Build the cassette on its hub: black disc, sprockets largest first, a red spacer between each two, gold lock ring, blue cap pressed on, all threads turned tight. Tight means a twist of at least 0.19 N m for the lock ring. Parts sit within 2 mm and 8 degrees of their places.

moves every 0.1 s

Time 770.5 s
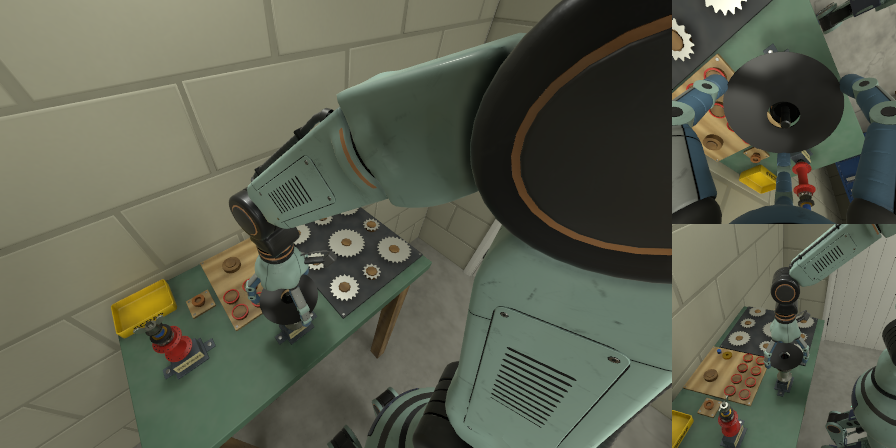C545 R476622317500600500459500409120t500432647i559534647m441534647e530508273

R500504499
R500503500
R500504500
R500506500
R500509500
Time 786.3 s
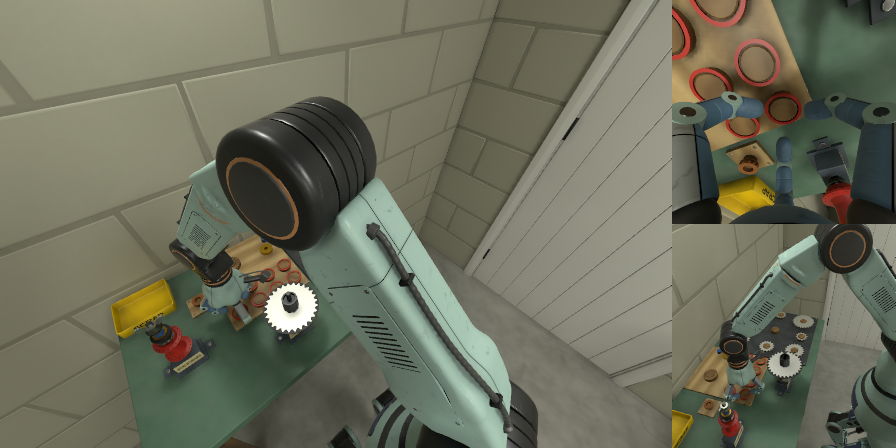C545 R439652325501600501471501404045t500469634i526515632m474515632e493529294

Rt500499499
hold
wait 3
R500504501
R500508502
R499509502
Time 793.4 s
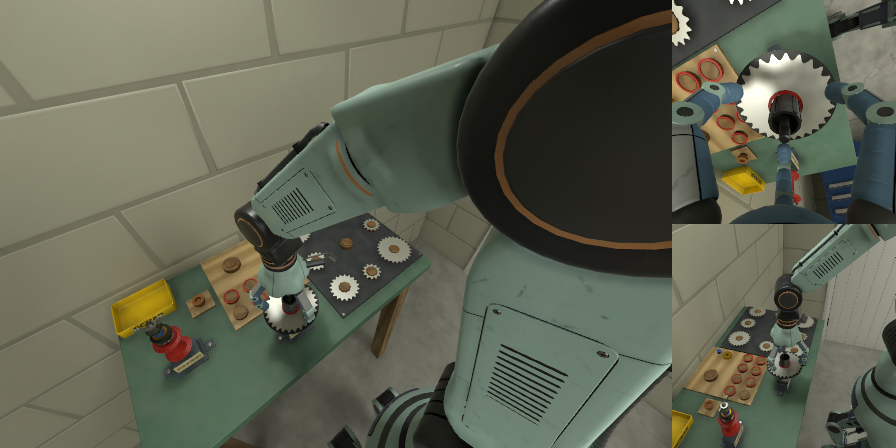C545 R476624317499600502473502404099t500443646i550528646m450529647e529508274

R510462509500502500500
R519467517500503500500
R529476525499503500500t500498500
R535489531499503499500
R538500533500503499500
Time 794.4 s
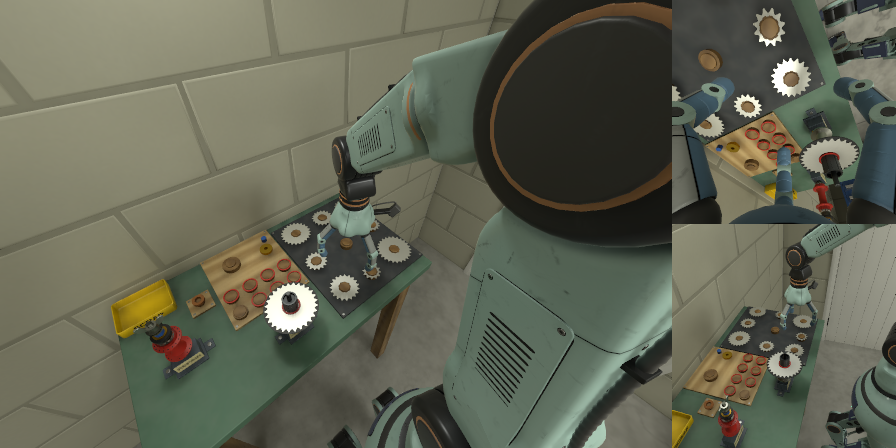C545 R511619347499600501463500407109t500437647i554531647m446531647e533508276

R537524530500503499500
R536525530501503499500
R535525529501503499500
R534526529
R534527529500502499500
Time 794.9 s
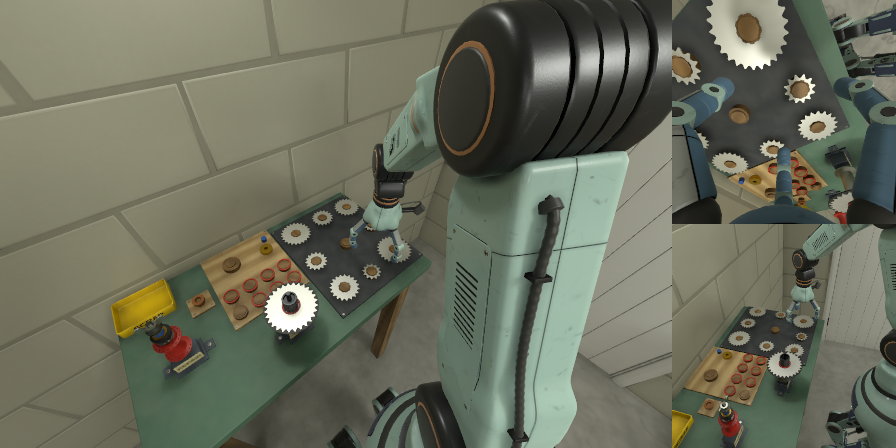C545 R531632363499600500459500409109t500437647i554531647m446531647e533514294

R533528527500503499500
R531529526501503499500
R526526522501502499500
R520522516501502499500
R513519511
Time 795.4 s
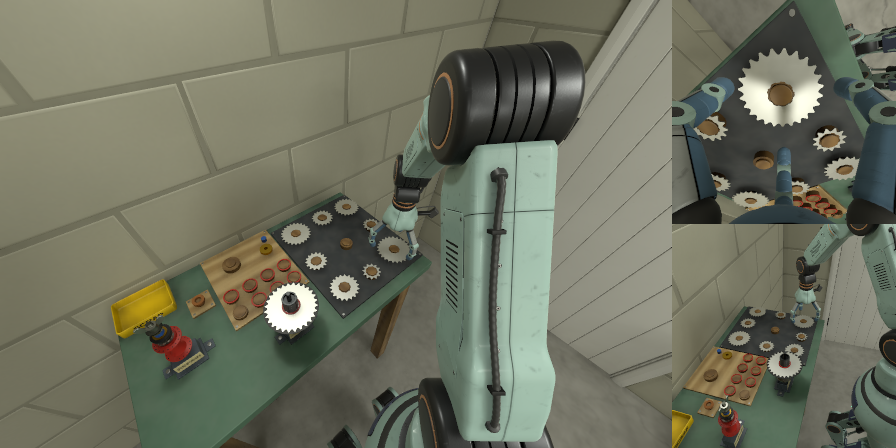C545 R545646374500600500454500411109t500437647i554531647m446531647e538523311

R507514506
R503508502
R501503501500501500500
hold
hold
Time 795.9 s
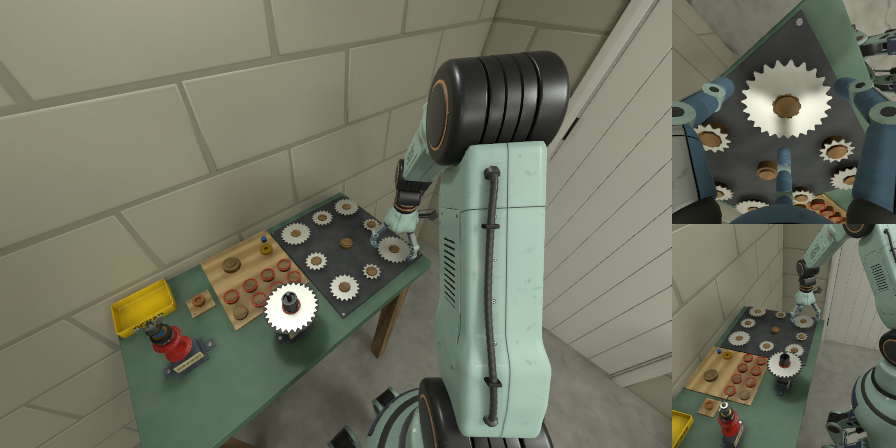C545 R546649376500600500454500411109t500437647i554531647m446531647e539525315

R500504499
R500508499
R500510499
R500509500
R500507500
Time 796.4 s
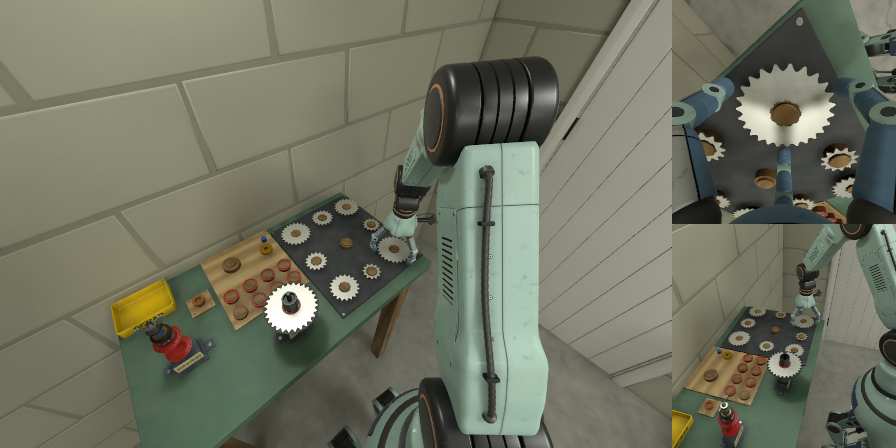C545 R547653375500600500454500411109t500437647i554531647m446531647e539527317

R500505500
hold
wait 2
Rt500505500i496498500m503498500
hold
Rt500505500m503498500
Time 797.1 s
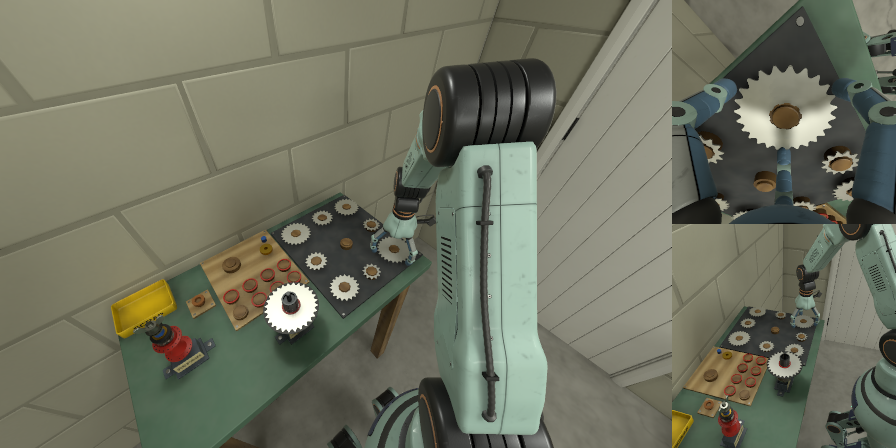C545 R547654375500600500454500411104t500441647i552530647m447530647e539527317

Rt500504500i497499500m503499500
Rt500504500i495498500m504499500
Rt500505500i494498500m505498500
Rt500505500i493497500m506498500
Rt500506500m507497500
hold
Rt500506500i494497501
hold
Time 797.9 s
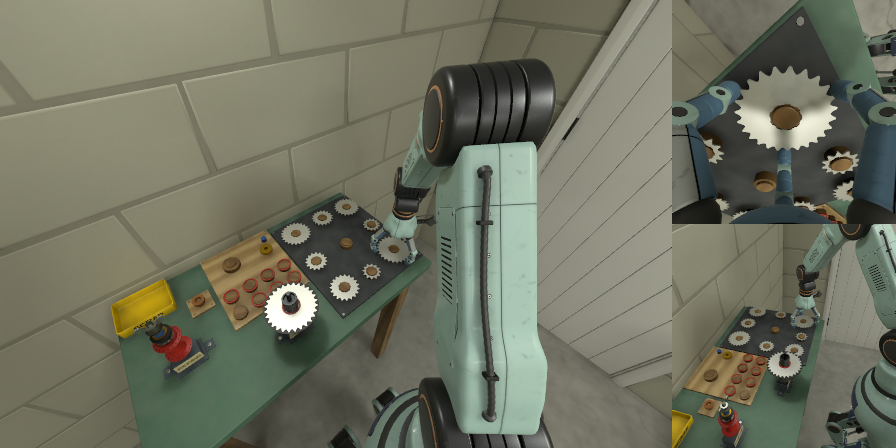C545 R547654375500600500454500411101t500444647i551530647m448531646e539527317

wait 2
R500499500
R499493500
R497485498500499500500
R490479491500497500500
R481475484499496501500
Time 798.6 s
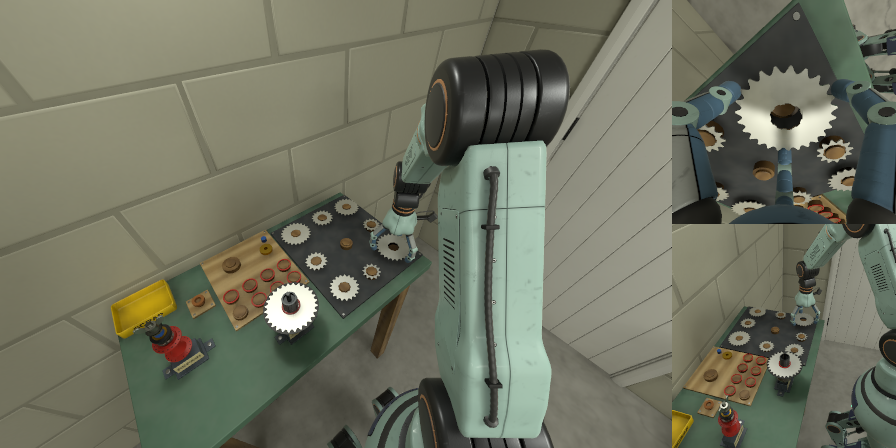C545 R544648373500600501456501410101t500444647i552530647m448531646e537524313

R472474478499496501500
R467474474499495501500
R463475470499494502500
R463477469499494502500
R463478469499494502500
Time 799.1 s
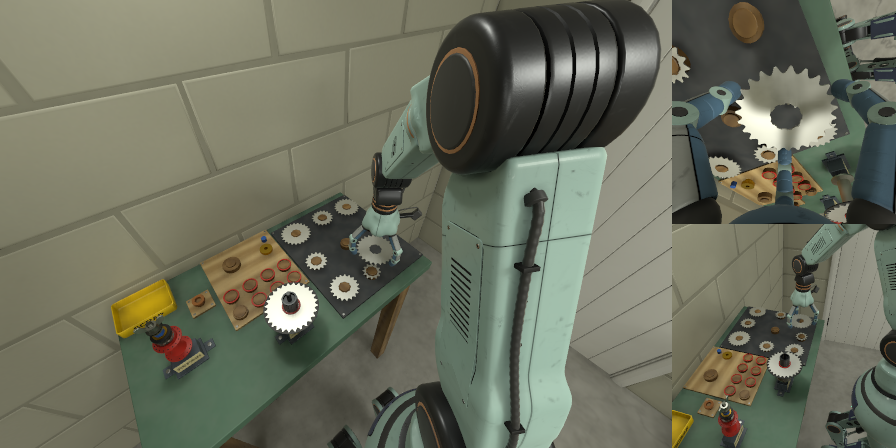C545 R526635359498600500465499406101t500444647i552530647m449531646e532514295

R463479470499495502500
R463479469499495502500
R462479468499494502500
R462480468499494502500
R462481469499495502500
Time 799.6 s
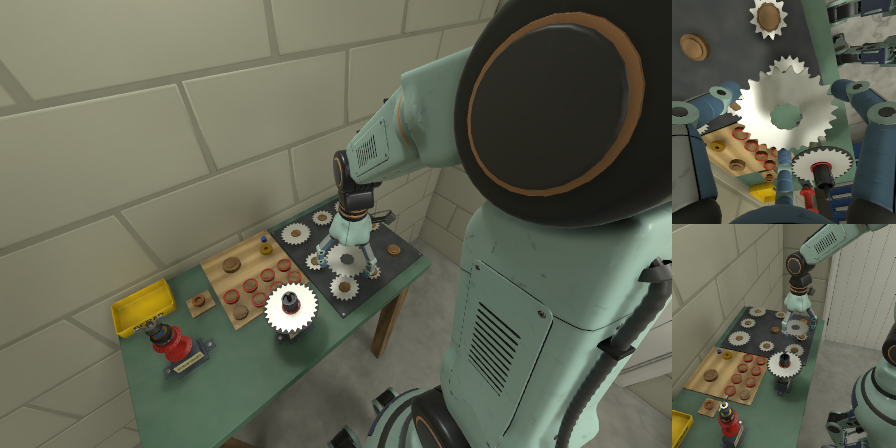C545 R506623342496600499475498403101t500444647i552530647m449531646e532508278

R462481468498495502500
R461480468499494502500
R461481467499494502500
R461483468499494502500
R463489470499495503500
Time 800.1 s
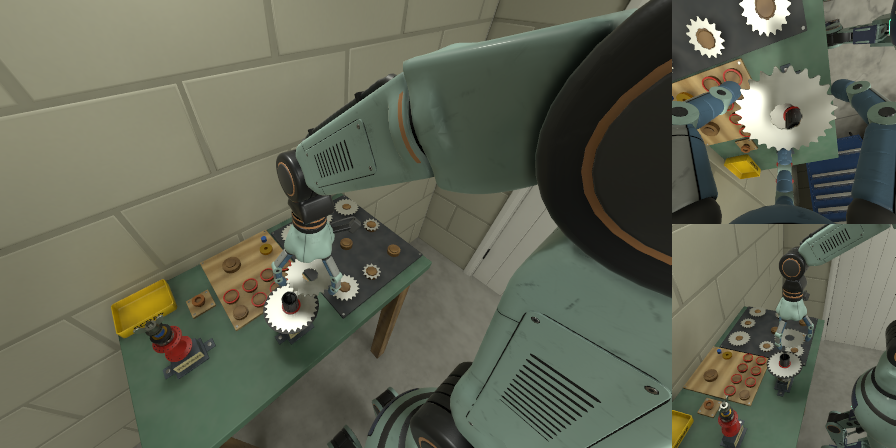C545 R485613325494600498485497401101t500444647i552530647m449531646e536506268

R468498474499495503500
R481512484499496502500
R493523495499497501500
R499522501499498501500
R500515501
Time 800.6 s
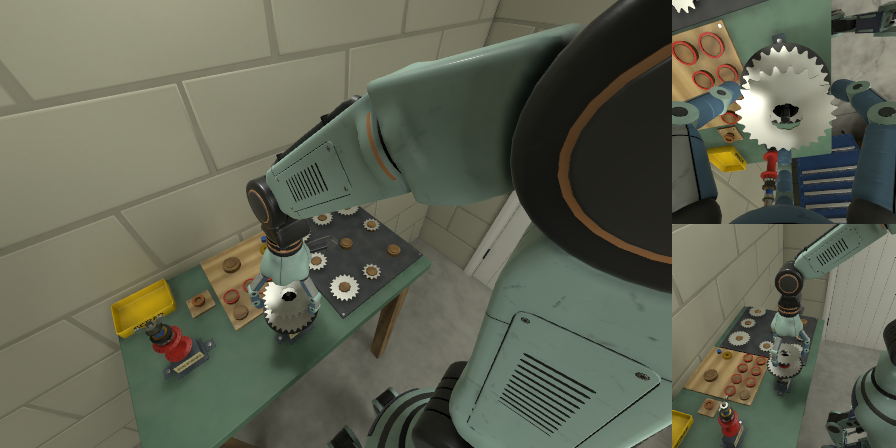C545 R476620317492600496492496400101t500444647i552530647m449531646e533507271

R500507500
hold
hold
R500501500
R500503500500500499500
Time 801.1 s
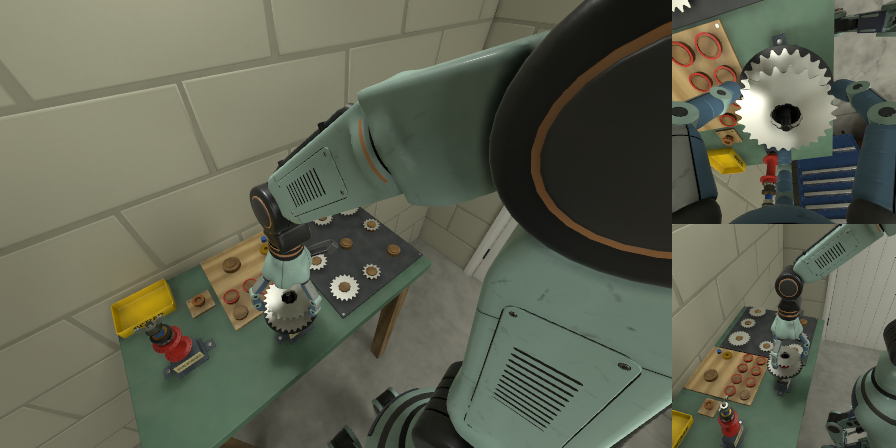C545 R476622317492600496492496400101t500444647i552530647m449531646e532507272

hold
R500501500
R500501500
R499500499
hold
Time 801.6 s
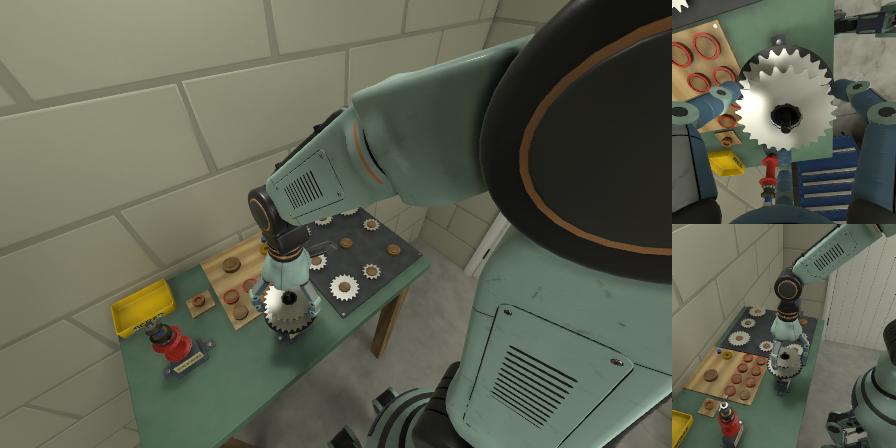C545 R476623317492600496492496400101t500444647i552530647m449531646e531508273

R499500500500500499500
R499501500501500497500
R499501499502500495500
R499501499503500494500
R499501500503500494500
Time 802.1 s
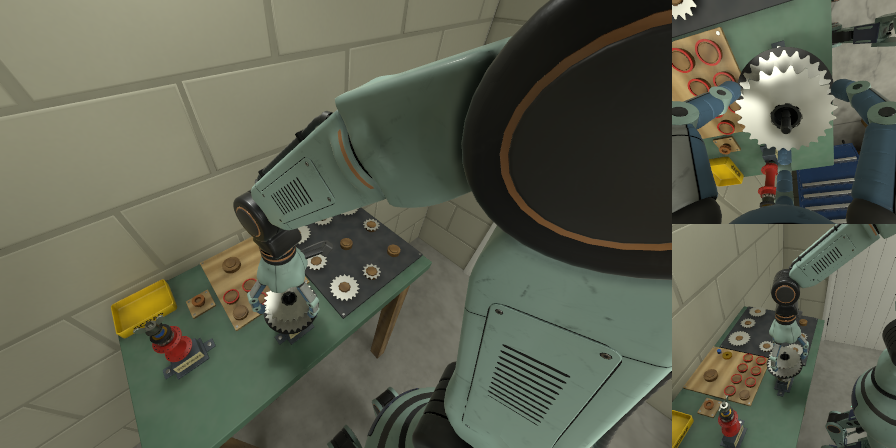C545 R476623317500600500492500400101t500444647i552530647m449531646e529508274

hold
hold
hold
R500502500
R500505500
R500507500
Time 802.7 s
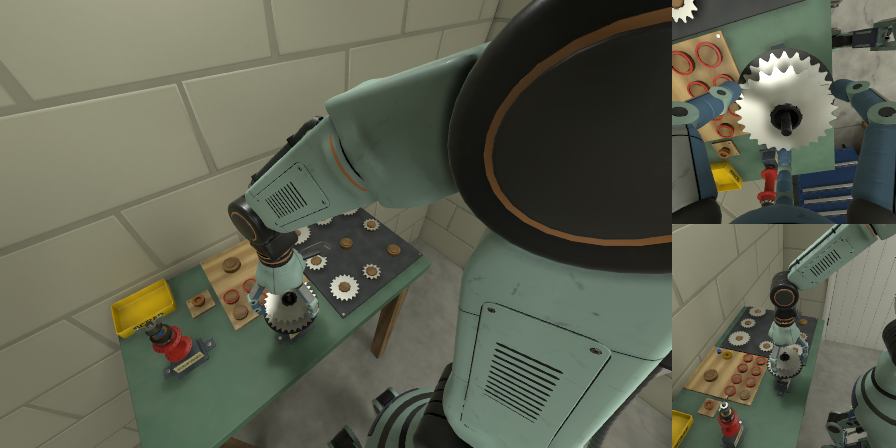C545 R476624317502600500492501400101t500444647i552530647m449531646e528508275

R501508499
R501508499
R500508500
R500506500
R499504500t500499500i499498499m496500500
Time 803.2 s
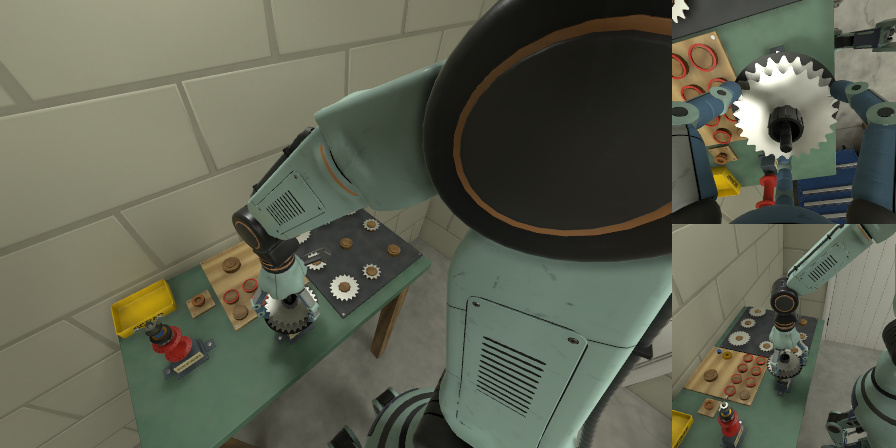C545 R476629317502600500492500400097t500444647i550530647m453528647e526509277

Ri500497499m494501500
Rm492501499
Rt500501499m494502499
Rt500503499m497501500
Rt500502499i499500500m501501500
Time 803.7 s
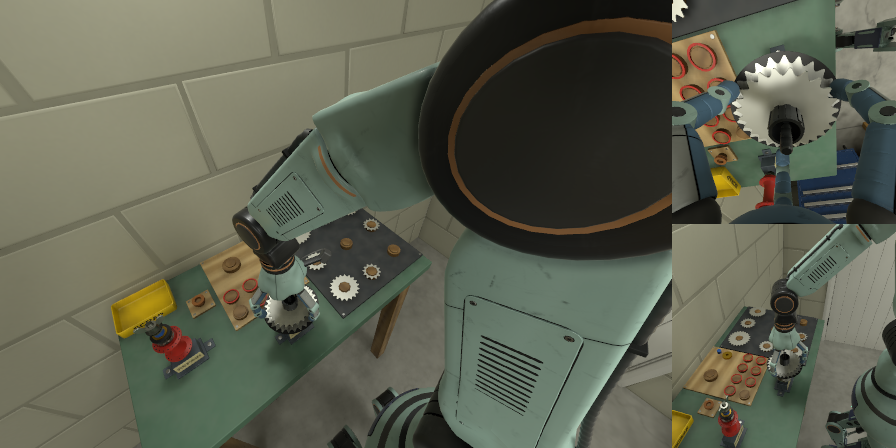C545 R476629317502600500492500400103t500443646i551528646m445530646e526509277

R500500500t500500501m501500500
R500499500501499500500t500498501i501501500
R500496500t500496501i503502500m497501500
R500492499500501500500t500495500i504502500
R500487500m498500500
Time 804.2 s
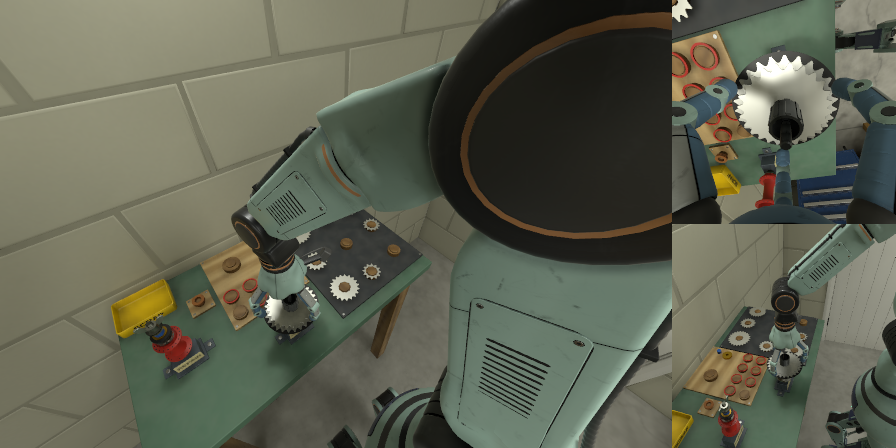C545 R476627317502600501492501400108t500439647i554530646m444531646e527509276

R500485500i502501500m501500500
R500490500i500501500
Rm502501500
hold
hold
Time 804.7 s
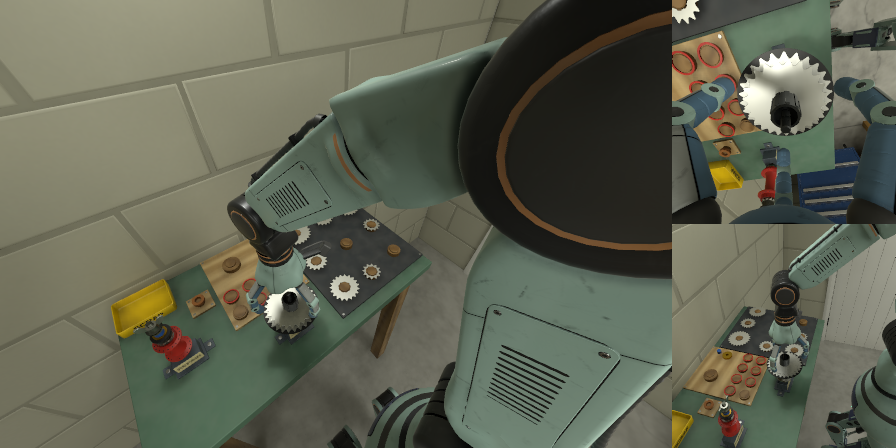C545 R476623317502600501492501400110t500438647i555531646m445531646e529508274

R498486500500499500500t500512500i489494501m512494501
R494472502
R481471508500498500500i489494500m511494500
R468481513t500504500i490495499m510494499
R459499517499498500500t500503500i490494495m510494495
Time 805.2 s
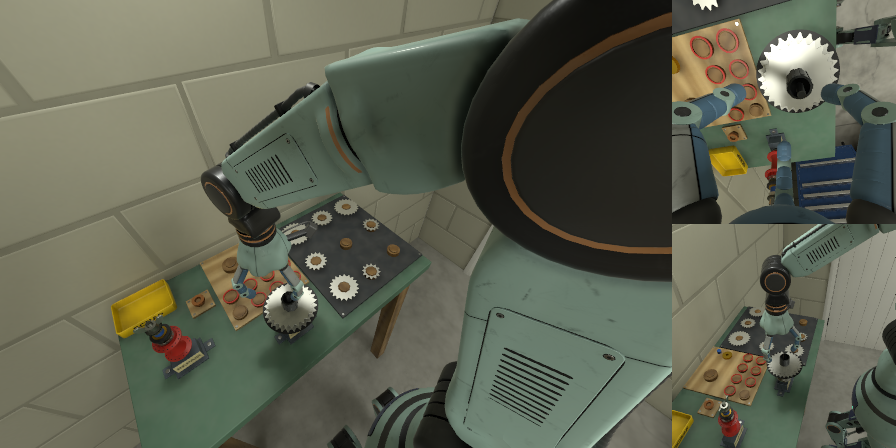C545 R468612321502600501494501400082t500449647i542524647m458524646e527508275

R457517517499498500500t500504500i490494491m510494491
R457528517500498501500t500510495i489494487m510494487
R460533516500498501500t500512492i496498494m504498494
R463537515500498501500t500512490i496498495m503498495
R465539514501498501500
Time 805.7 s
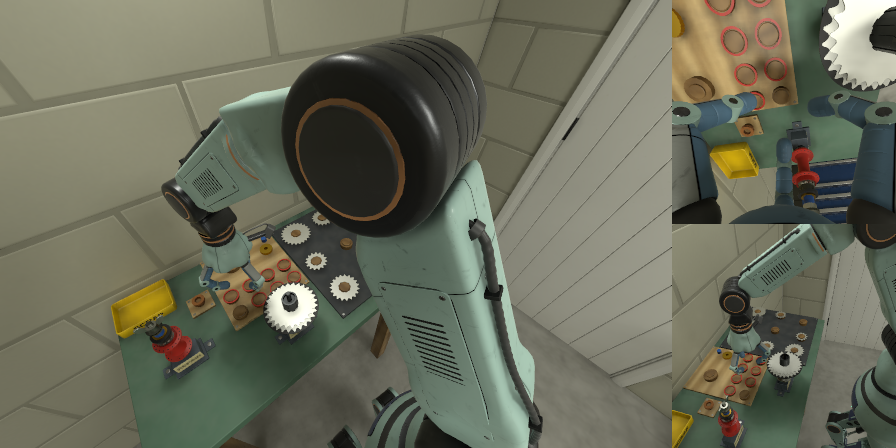C545 R445626330502600500498500400053t500463639i529517635m471517635e506519289

R468540513501498501500t500502496
R471539511500498501500t500501498
R477537509500498501500t500501497
R483533507t500502500i497498498m503498498
R490525504501499501500t500504500i493496496m508496496
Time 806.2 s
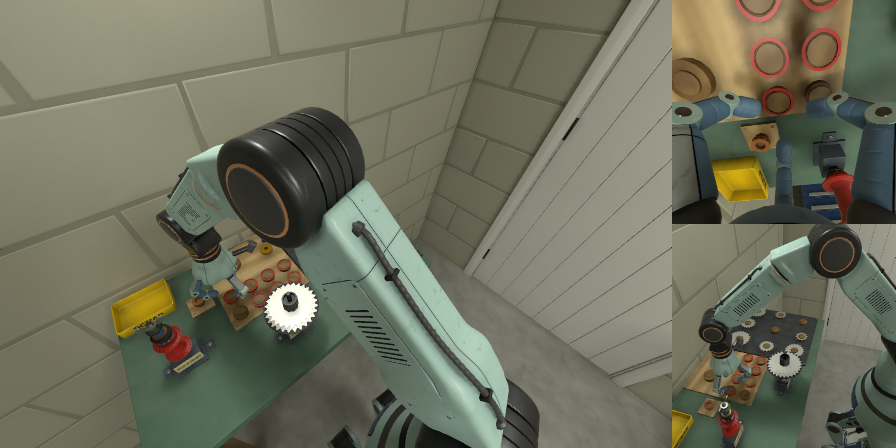C545 R431647335502600500502500400048t500467634i527516633m473516632e490534298

R495518502t500501499i501500500m499500500
R498509501500499501500m497502501
Rm496502502
R500500500
hold
hold
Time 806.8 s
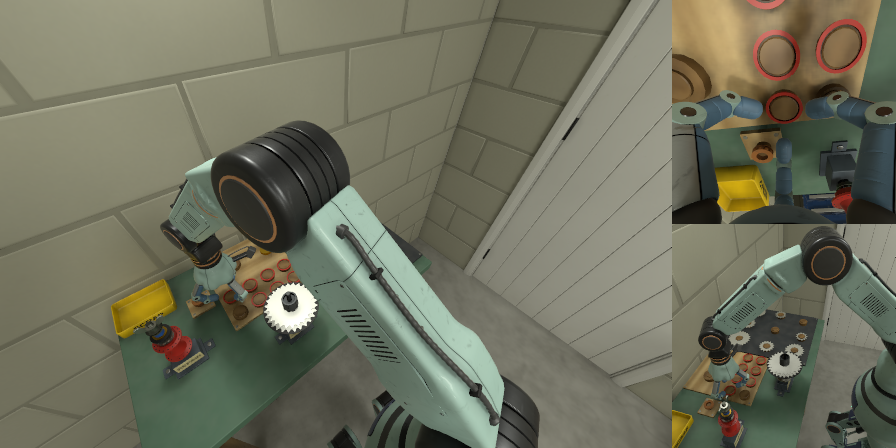C545 R430652336501600500503500400047t500468633i528515633m473516632e487537300

R501504501
R501508501
R501510501
R500509500
R500507500
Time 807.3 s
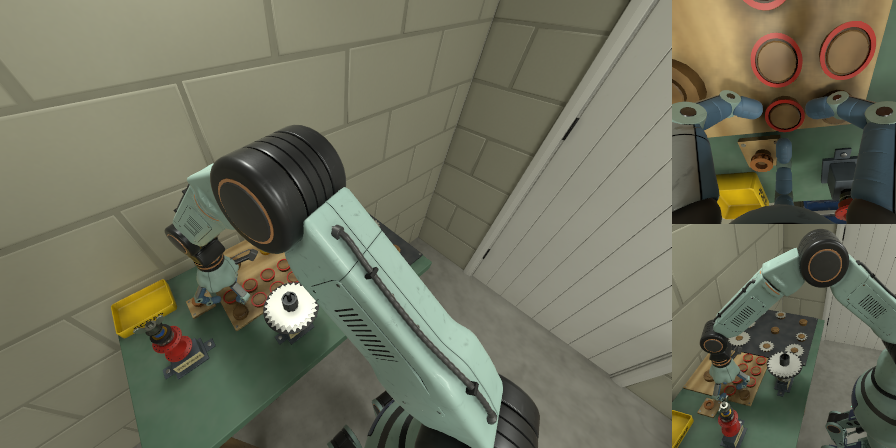C545 R430655336501600500503500400047t500468633i528516633m473516632e486538301

R500504500
R500502500
hold
hold
Rt500504500i496498500m504498500
hold
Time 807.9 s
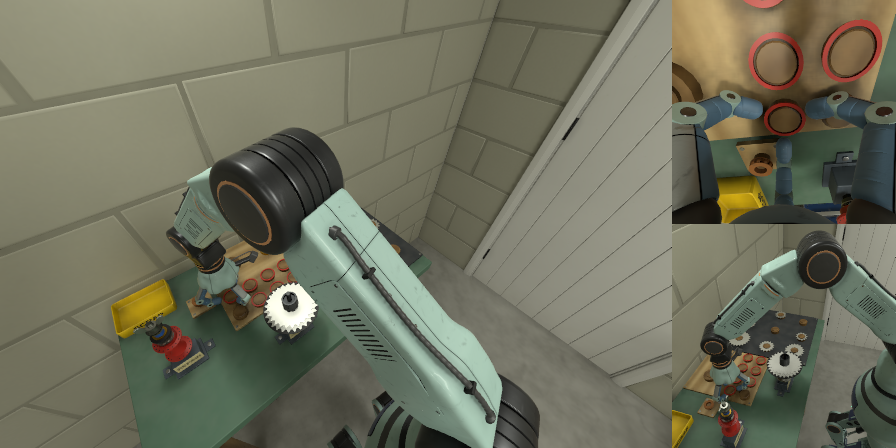C545 R430657336501600500503500400046t500469633i527515633m473515632e486539301

Ri496498500m504498500
Rt500506500i496498500m504498500
Ri496498500m504498500
Rt500505498i493496497m506496497
R500499500t500502498i496498498m504497498
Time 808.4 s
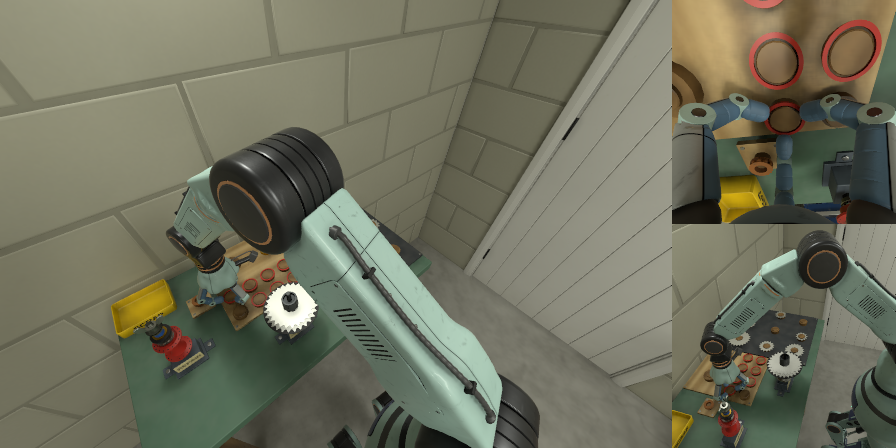C545 R430656336501600500503500400035t500475633i522513633m478513633e486539301

R501494500i496498497m504497497
R502486499500501501500t500503498i495498497m505497497
R507476496
R514469494500502500500t500504498i494497497m506497497
R522464490500503499500t500505497i493496496m507496496
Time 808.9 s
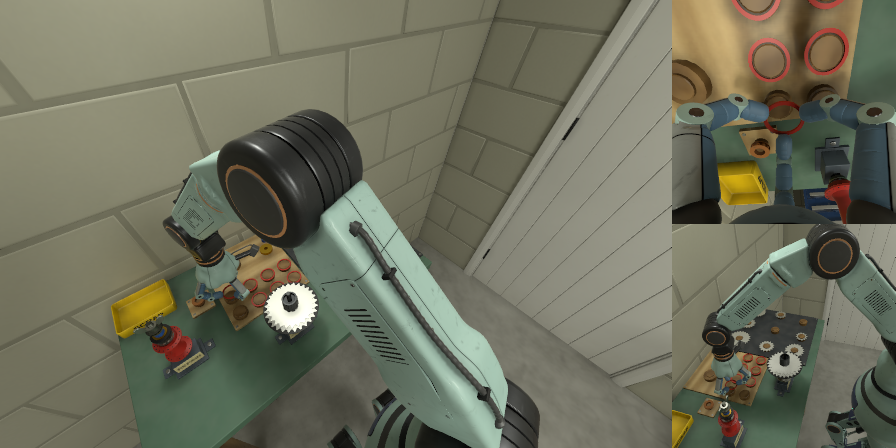C545 R433647335500600500501500400034t500475632i522512632m478513632e492532298

R528463487500503499500
R532463485500502500500t500506497i492496496m508495496
R534464484500502500500i491495495m509495495
R536465483499503499500t500507496
R537467483499503499500t500508496i490494494m510494494
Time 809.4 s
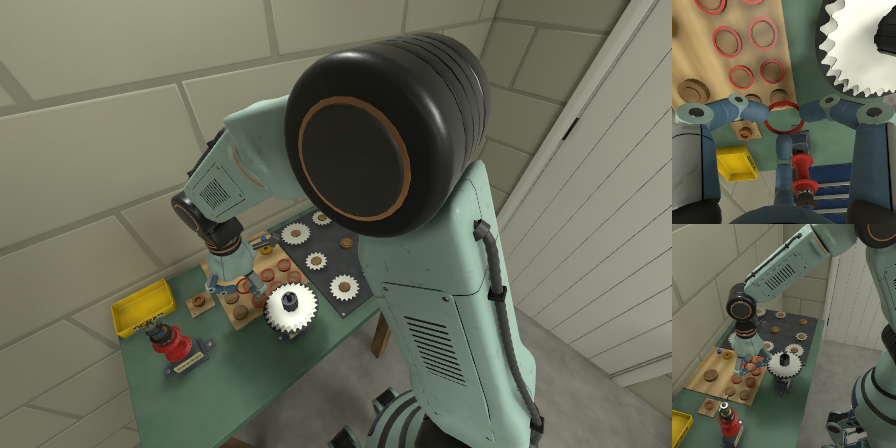C545 R451627326500600501496501400034t500475632i522512632m478513632e511516286

R538469483499503499500i489494494m511494494
R540472483499503499500t500509495i488493493m512493493
R541480485500503499500
R538491488500503499500t500510495i487493492m513492492
R526507492t500510494i486492491m514492491
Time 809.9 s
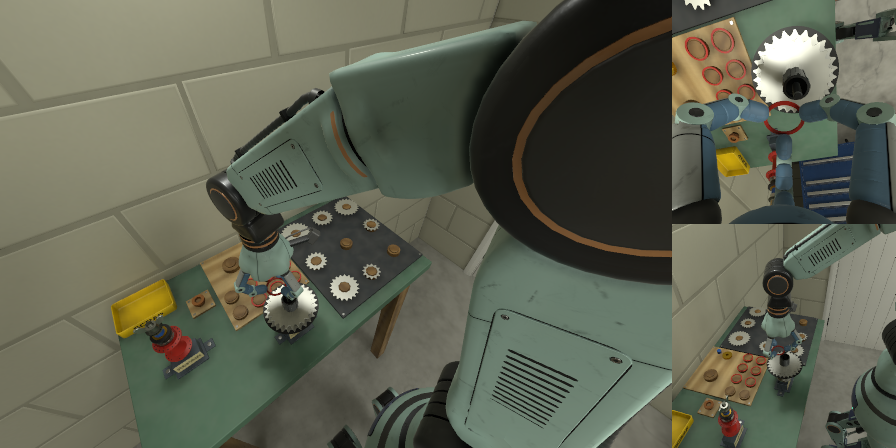C545 R472615318500600501490501400034t500475632i522512632m478513632e531508272

R513520497499501499500t500511494
R504521500499501499500i485491490m515491490
R501515500
R501507500
hold
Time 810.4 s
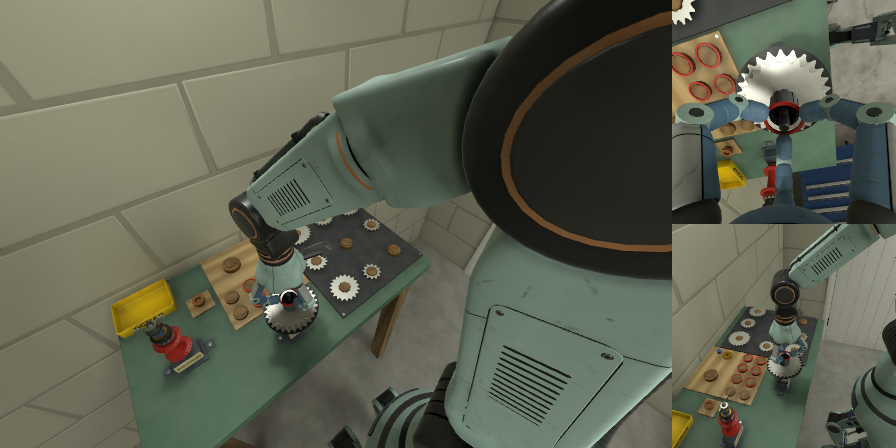C545 R476623317501600500489500401034t500475632i522512632m478513632e529508274

hold
hold
R499501500
R500503500
R500504500
R500504500
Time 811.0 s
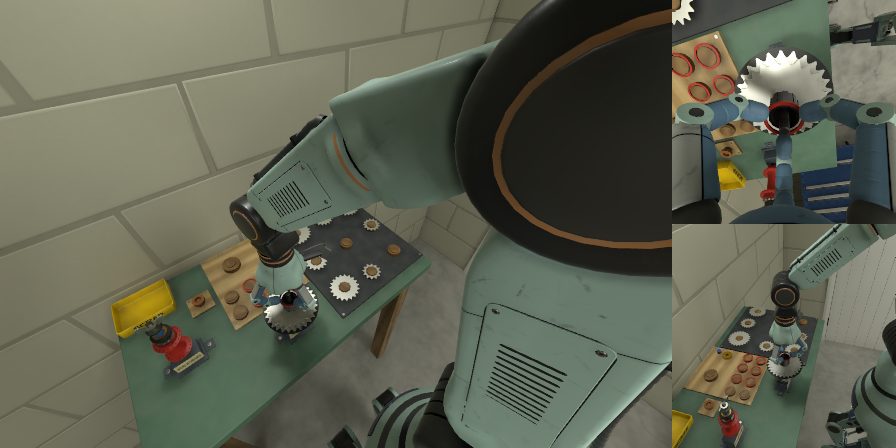C545 R476624317501600500489500401034t500475632i522512632m478513632e529508274

R500505500
R500506500
R500508500
R500510500i485492491
R500511500
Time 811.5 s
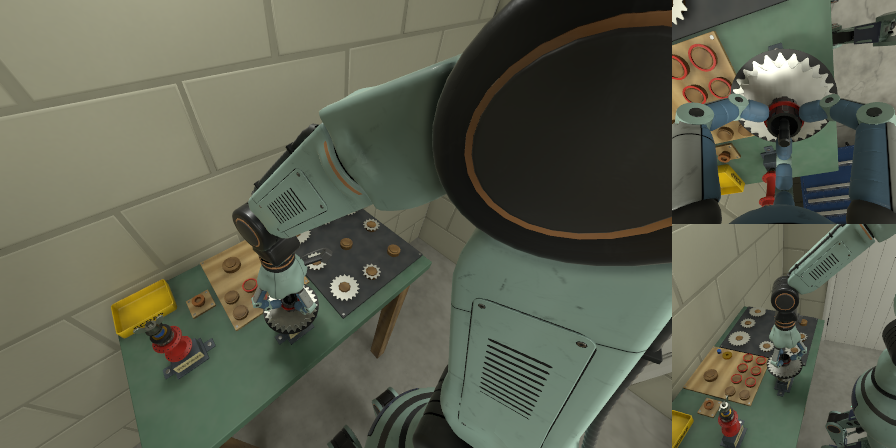C545 R476628317501600500489500401034t500475632i522512632m478513632e527509276

R500509500
R500507500
R500505500
hold
hold
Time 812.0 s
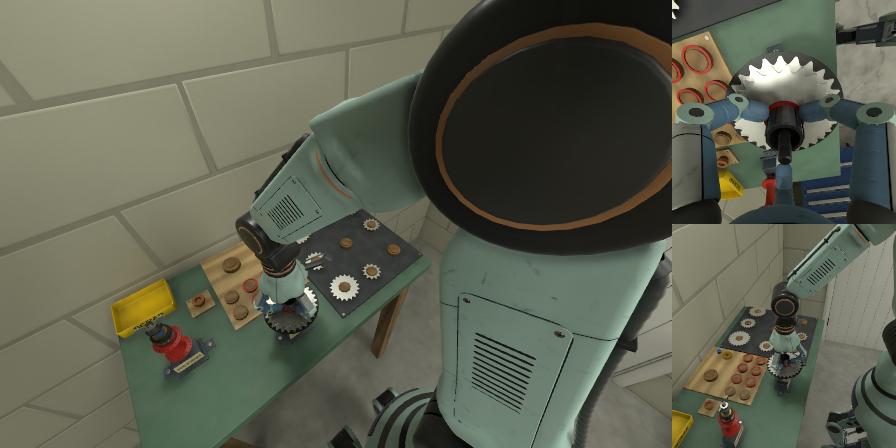C545 R476631317501600500489500401034t500475632i522512632m478513632e525510278

hold
Rt500506497i492496496m508495496
R500500500500499500500t500501500i499500500m501500500
Rt500498500i502501500m498501500
R500499500500501500500t500495500i504502500m496502500
R500496500t500491502i510505505m490505505
R500492500t500488510i517510514m483510514
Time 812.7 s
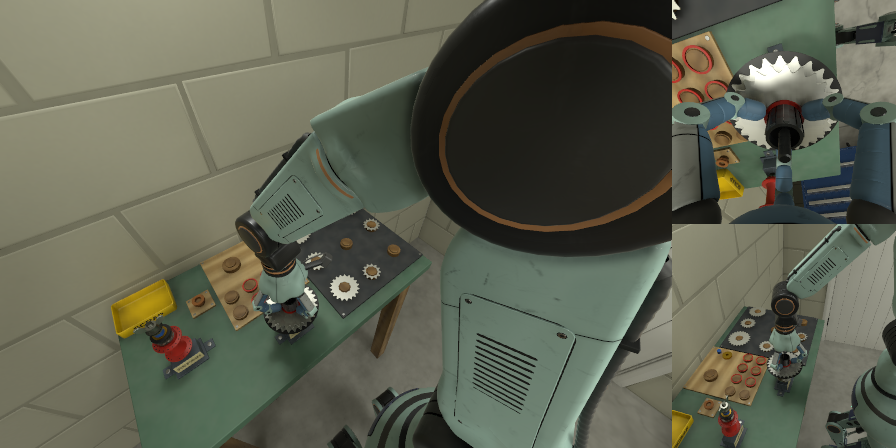C545 R476631317501600500489500401043t500470633i526515633m474515633e525509277

R500485501t500471513i522513512m478513512
R500478503t500475510i519512508m481512508
R499471512500501500500
R497468524500502500500m494503501
R495479538500502500500i502501500
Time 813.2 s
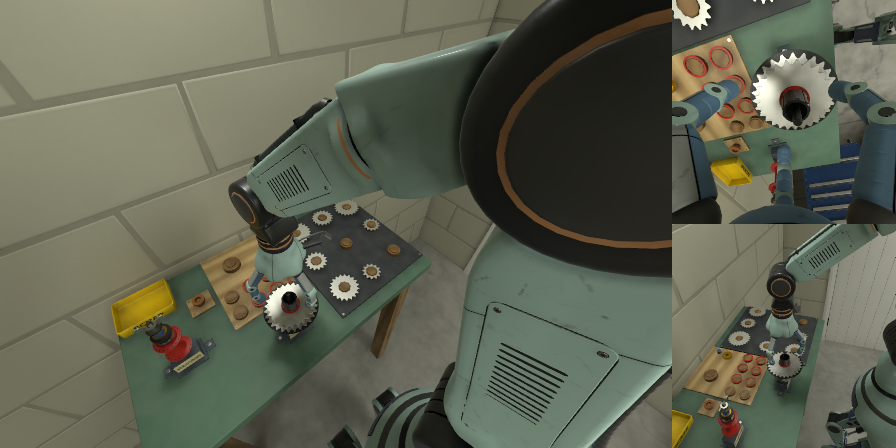C545 R475618322501600500487500401100t500442647i550529646m450529646e529508274

R494493548500502499500
R494505552500502499500
R494513551501502500500
R495517550501502500500
R495520549501502500500
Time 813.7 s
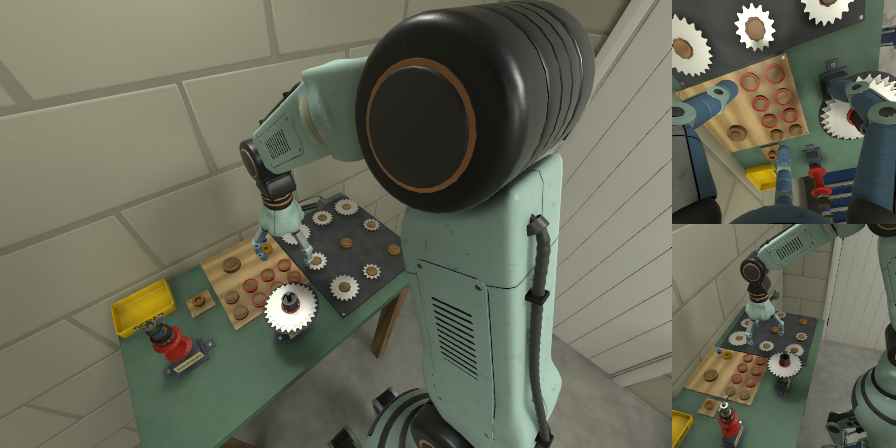C545 R472620349501600499483499401101t500441646i550529646m449529647e518515290

R495523548501502500500
R495525546501502501500
R495527546501502501500
R494528545501502500500
R494529542501502500500
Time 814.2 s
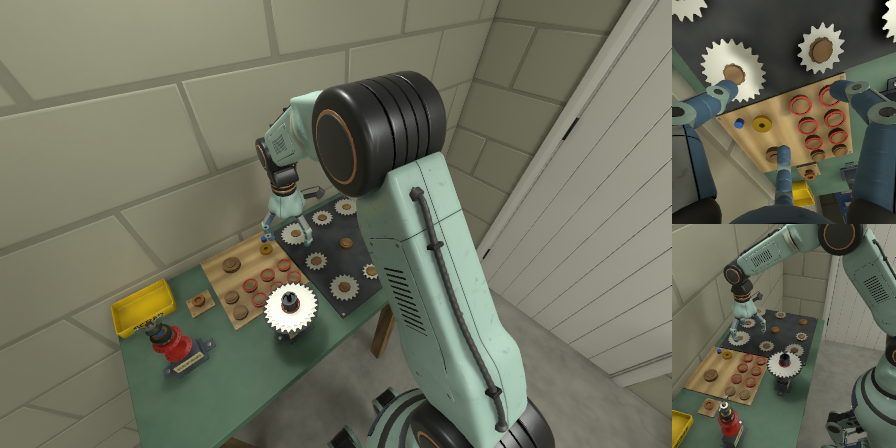C545 R470633375501600499480499402101t500441646i550529646m449529647e509530311

R495529540501502500500
R496526534502502500500
R497523526
R498520517501501501500
R498516510
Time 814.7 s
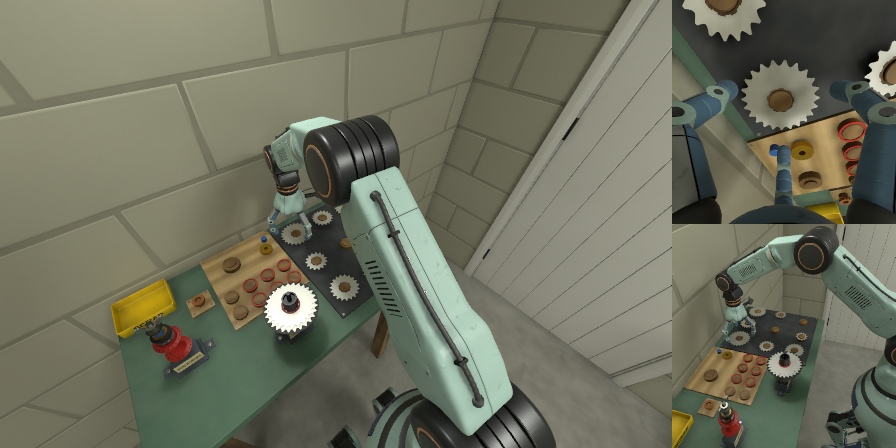C545 R468647392501600500477500403101t500441646i550529646m449529647e505545324

R499509505
hold
hold
hold
R500504499
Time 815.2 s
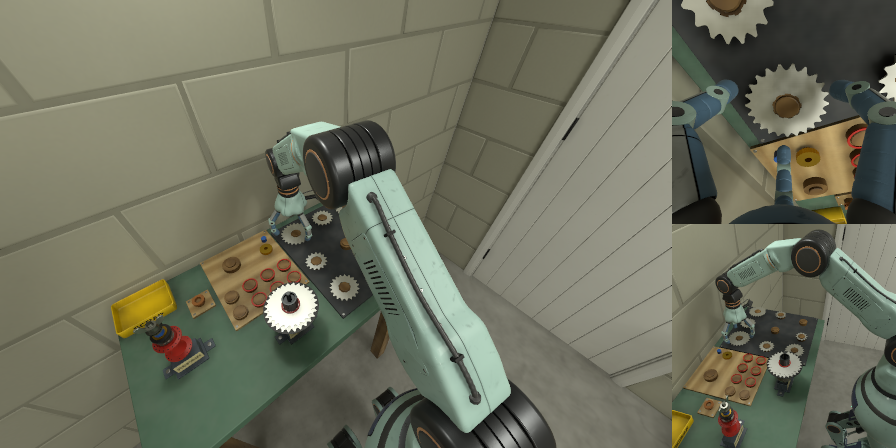C545 R468649393501600500476500403101t500441646i550529646m449529647e504547325

R500508498
R500509499
R501509500
R501507500
R500505500
